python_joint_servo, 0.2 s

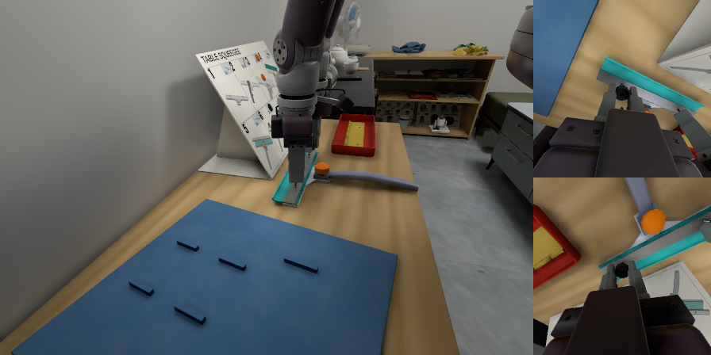R joints -1 47 36 78 0 19 -169, 457 -186 50, -1 0 -100, 19 98 0, 24. L joints -31 53 30 72 0 25 54, 435 -37 52, 0 -1 -100, 41 -91 1, 24. Torso joints 803. Base. Camera 261 425 314, 40 -78 -48, -90 -44 -4
right.servo_j([-0.009, 0.817, 0.630, 1.367, 0.005, 0.339, -2.945])
right.gripper.move(0.024)
left.servo_j([-0.540, 0.922, 0.530, 1.251, 0.008, 0.431, 0.950])
left.gripper.move(0.024)
torso.move(0.803)
base.move(0.000, 0.000, 0.000)

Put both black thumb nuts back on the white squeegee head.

right.servo_j([-0.009, 0.838, 0.638, 1.354, 0.008, 0.314, -2.948])
right.gripper.move(0.018)
left.servo_j([-0.543, 0.949, 0.533, 1.234, 0.003, 0.414, 0.957])
left.gripper.move(0.018)
